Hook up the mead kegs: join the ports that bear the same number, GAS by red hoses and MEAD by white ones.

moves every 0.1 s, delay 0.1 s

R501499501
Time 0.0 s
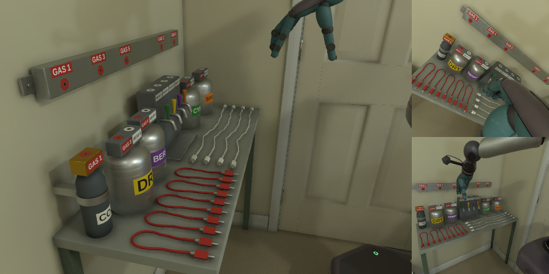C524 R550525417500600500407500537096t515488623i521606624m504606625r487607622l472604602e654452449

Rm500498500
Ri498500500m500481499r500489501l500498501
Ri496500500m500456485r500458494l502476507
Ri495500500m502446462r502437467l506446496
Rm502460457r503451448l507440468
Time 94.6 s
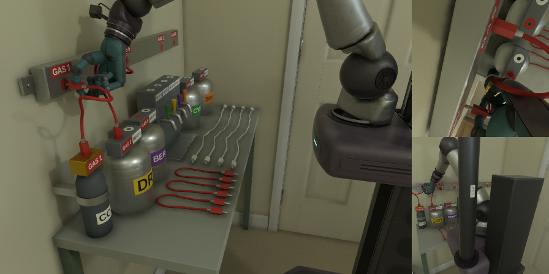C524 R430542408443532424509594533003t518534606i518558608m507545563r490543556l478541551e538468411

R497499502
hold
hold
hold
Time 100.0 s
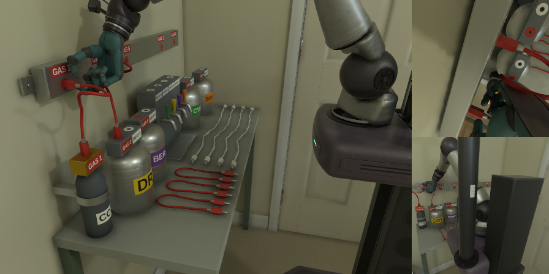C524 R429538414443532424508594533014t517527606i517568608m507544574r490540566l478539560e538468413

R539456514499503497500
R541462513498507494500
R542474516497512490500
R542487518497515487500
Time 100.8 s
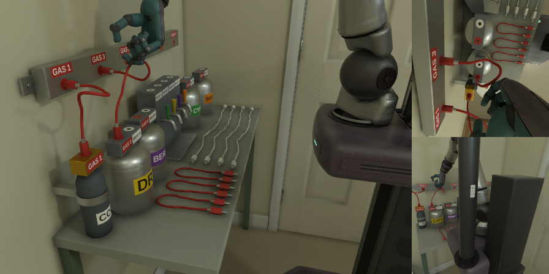C524 R453524424433539437532592523014t517527606i517567608m507544574r490540566l478539560e558456414

R542502521495520483500
R542502521495520483500
R541502521495520483500
R541501521495520483500
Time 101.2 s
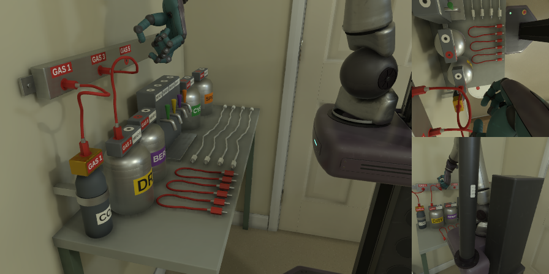C524 R465525430428548450552585508014t517527606i517567608m507544574r490540566l478539560e565454415

R540502520495521483500
R537505517495521483500
R531509512495521484500
R524514505496522485500
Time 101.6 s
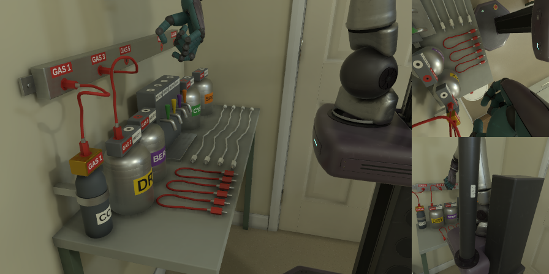C524 R477527436428559463566575490014t517527606i517567608m507544574r490540566l478539560e571452416

R518518499496522485500
R513521495496523486500
R511523493496523486500
R510523492497523487500
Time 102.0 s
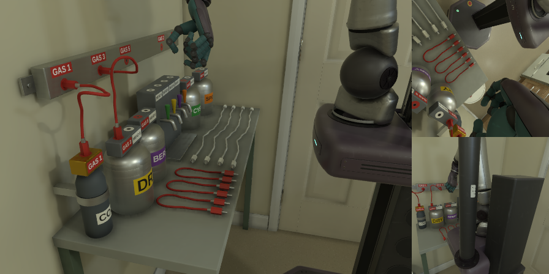C524 R482533437431568476572563470014t517527606i517567608m507544574r490540566l478539560e572452416

R511524492497523487500
R511524492496523487500e490504490
R511523493496523487500
R511523492496523487500
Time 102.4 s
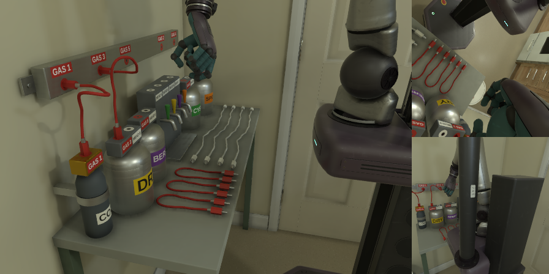C524 R485541434437577490570551450014t517527606i517567608m507544574r490540566l478539560e570453414

R510523493496523487500
R510524493496523487500
R511524493496523487500
R510524492496523487500
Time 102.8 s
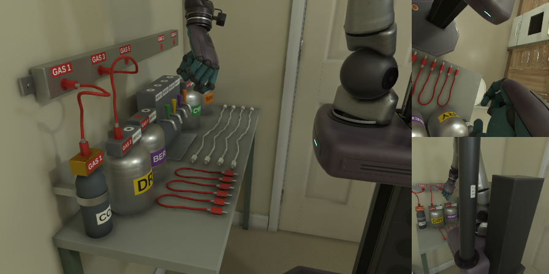C524 R488548432447585501562539432014t517527606i517567608m507544574r490540566l478539560e566454411

R511525492496523487500
R510528492496522486500
R509533491496522485500
R508539489496521485500
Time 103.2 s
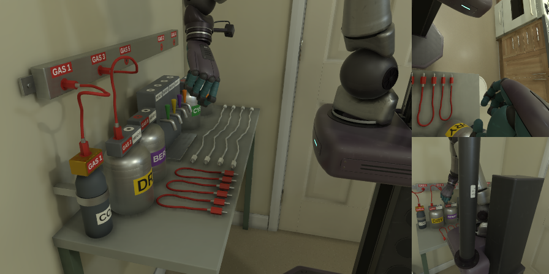C524 R492557430461592508548528417014t517527606i517567608m507544574r490540566l478539560e561456408

R508544487496521484500
R507548486496521484500
R507549486495521484500
R507550486495521484500
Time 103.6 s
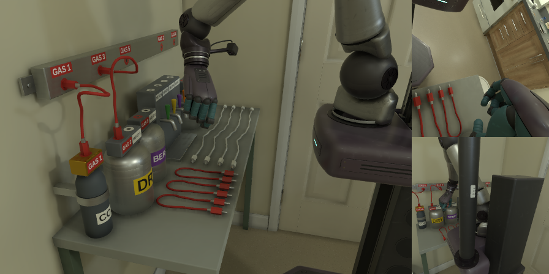C524 R494571426480597511532517407014t517527606i517567608m507544574r490540566l478539560e550462404

R507550486495521484500
R507550485495521484500
R507551486495520484500
R507551485495520484500
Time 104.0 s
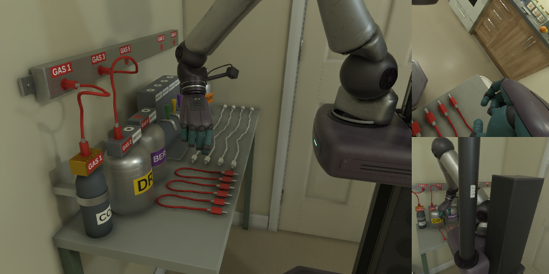C524 R497587421499600508512508401014t517527606i517567608m507544574r490540566l478539560e538471402

R507551486495520484500
R507550486495521484500
R507549486495520484500
R507544487496518485500e471539501
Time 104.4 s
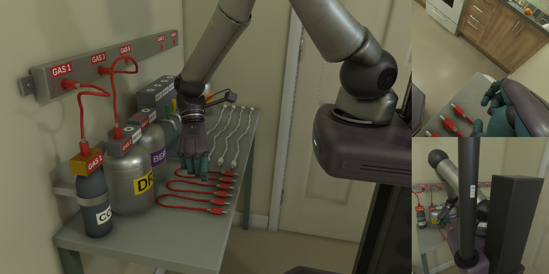C524 R499602416518598500491502400014t517527606i517567608m507544574r490540566l478539560e526482401

R506536490497515488500e477533500
R504524493498511492500
R503513496
R502506499
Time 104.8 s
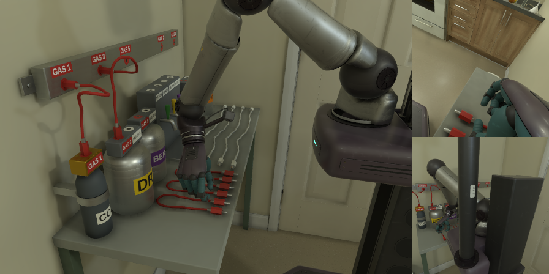C524 R501613413530595493476501403014t517527606i517567608m507544574r490540566l478539560e518493402

hold
hold
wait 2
R503505501t500499501i500501500
R506511500
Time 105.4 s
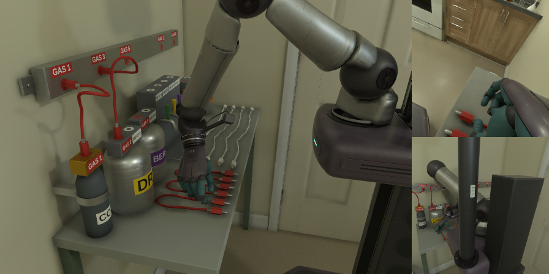C524 R501614412530595493475501403014t517527606i517567608m507544574r490540566l478539560e517495402

R509518500t500499500
R510522500499500500500
R509521498499501501500
R506517496
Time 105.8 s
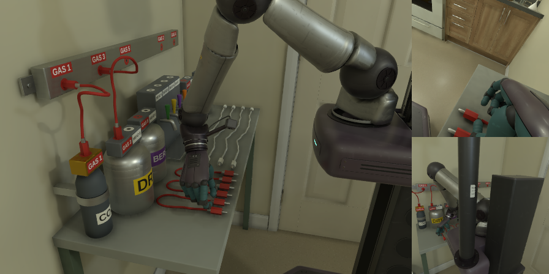C524 R503619412530595493475500403015t517526606i517568608m507544574r490540566l478539560e515497403

R504512493500502501500
R501509491500504500500
R499509491500505500500
R499510492500506500500
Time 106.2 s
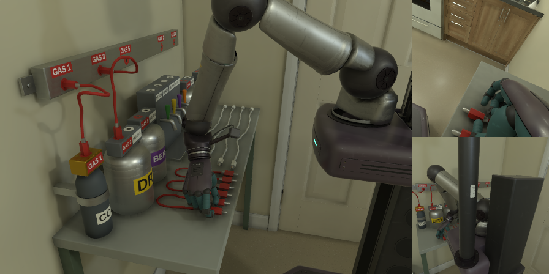C524 R504623410529595491473500404015t517526606i517568608m507544574r490540566l478539560e514500403

R499510494
R501511495499503500500
Rt498500500
Rt497500500
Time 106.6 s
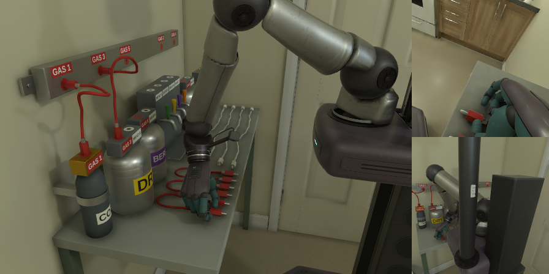C524 R502624408529595492468502405016t519525606i517568608m507544574r490540566l478539560e514500401

hold
Rt496499501
Rt499499500
hold
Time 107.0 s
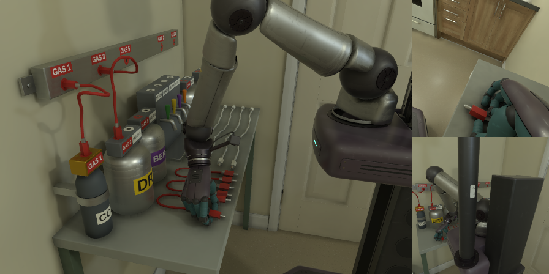C524 R503626408530595491467501405015t517526606i517568607m507544574r490540566l478539560e513502402

Rt501504500i501495500
Rt501504501
Ri500495500
Ri500495500
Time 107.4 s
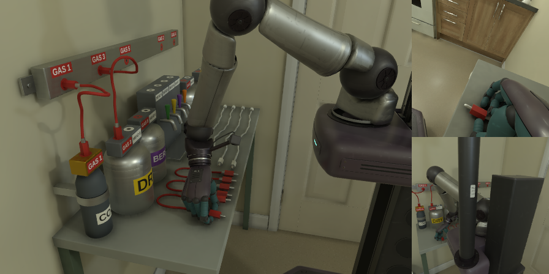C524 R503626408529595490467500406011t517528606i518564608m507544574r490540566l478539560e513502402

Rt500502500i500495500
Rt500503500i500495500
Rt500501499i500498499
Rt501505498i501495497m500500498r500500498l501501498
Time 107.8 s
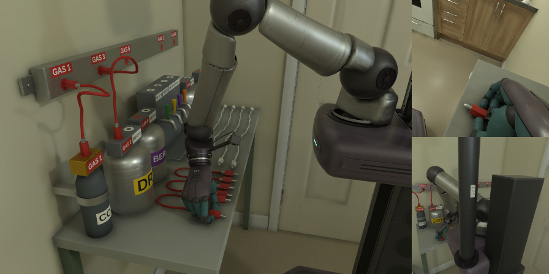C524 R503626408529595490467500406007t517530606i518560608m507544574r490540566l478539560e513502402

Rt501509496i502492495m500500497r500500497
Rt501509496i502491495m500500497l501500497
Rt500507497i501493497m500500497r500500497l501500497
Rt500503499i500496500m500500497r500500497
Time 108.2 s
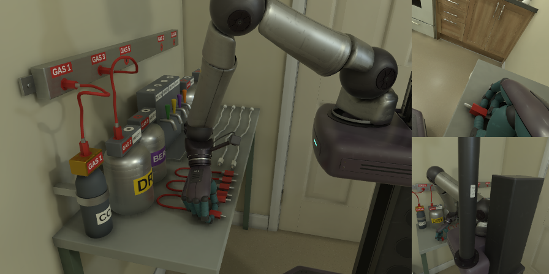C524 R503627408529595490467500406004t518532606i519559606m507544571r490540563l479539558e513502402

Rm500500497r500500497l500500498
Rt500504498i501494498m500500497r500500497l500500498
Rt500505497i501492496m500500497l500500498
Rt500506497i502491496m500500497r500501497l500501498
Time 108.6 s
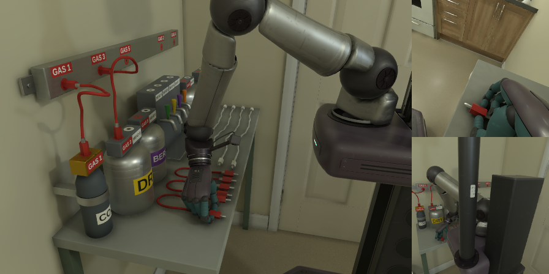C524 R503626408529595490467500406004t518532606i518560608m507544567r491540560l479539555e513502402

Rt500508496i502491496m500500497l500501498
R501495500t500509495i502490495m500501498
R501488500r499501499l500501499
R501478501t501508496i501491496m500501499l500501499
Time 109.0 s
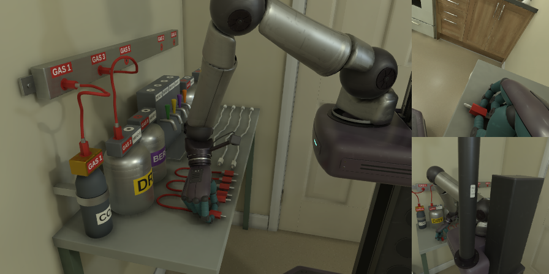C524 R503626408529595490467500406004t518532606i519559607m507544564r491541557l479540552e513502402

R501471501t501504498i501495498r499501499
R501471501t501503498r500502499l500501499
R501476501
R501484501i500495498
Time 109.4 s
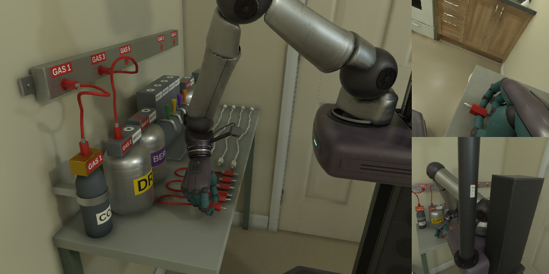C524 R503619408529595490467500406005t518532607i519559608m507545563r490542556l478542551e516496402

hold
hold
hold
hold
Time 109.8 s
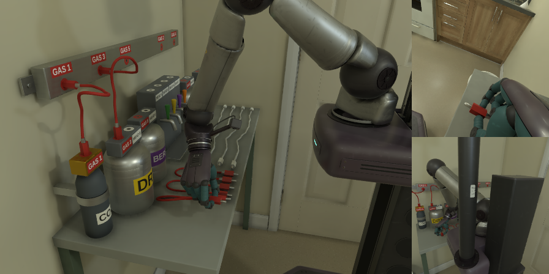C524 R503615408529595490467500406005t518532607i518559608m507545563r490543556l478542551e518493401

R500494504504502502500t500504497i501494498
R498487508509504505500t500508495i502491496m500500501r500500501l500499501
R496479513514507508500t500509495i502490495
R495474517517508510500t500510495i502489495
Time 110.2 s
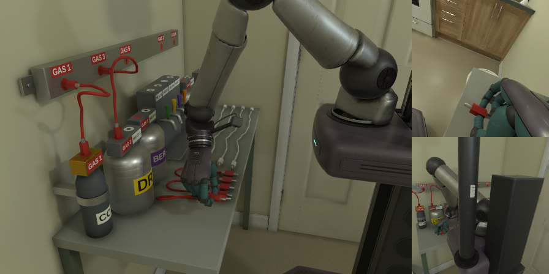C524 R502614409527596494465504406004t518533606i519559608m507545563r490543556l478542551e519491400

R494471519520509511500m500500499r500500499l501501500
R494470520521509511500e541467477
R493470520521509511500t502511494e543470477
R493470520521509511500
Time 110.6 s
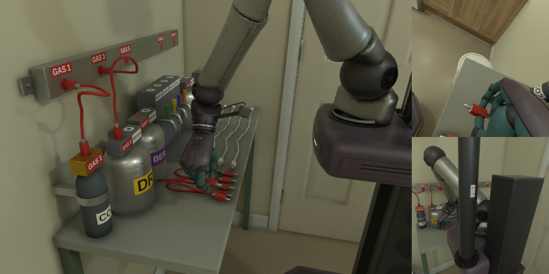C524 R500605416517598512455518412004t517533607i519558608m507545563r490543556l478542551e530480395

R493470520521509511500t502513493i502487494
R494469520522510511500t502512493i502488494l500500499
R494470520522509511500t502513493
R493470520522509512500t502515491i501486492
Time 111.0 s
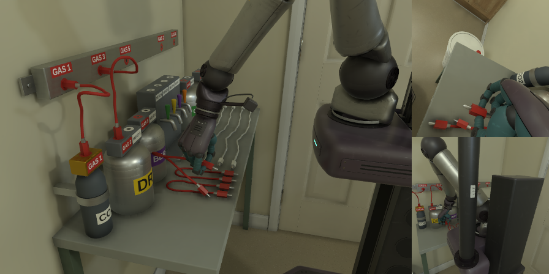C524 R497596423508594533444532423004t517533607i521558608m507545562r490543556l478542551e543472388

R493469521521509513500t503517489i501484490
R492467522519509514500t503515491i502486492
R492466523518508516500t502514492i502487493
R491466524517507517500t502512494i502489495
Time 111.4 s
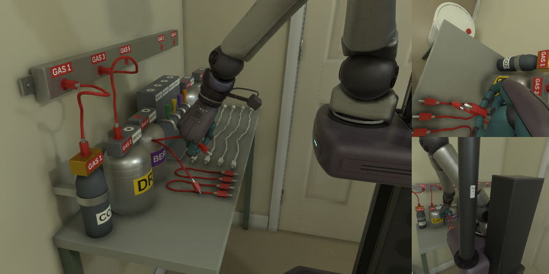C524 R495586430501585552433539437003t518533606i518558607m507545562r490543556l478542550e556467383

R491466525517507518500t502510494i501490495
R491466525517506518500t503512493i499488494e527485511
R493469523516506517500t503515491i502486492e522497493
R495472522514506515500t503517490i502484491
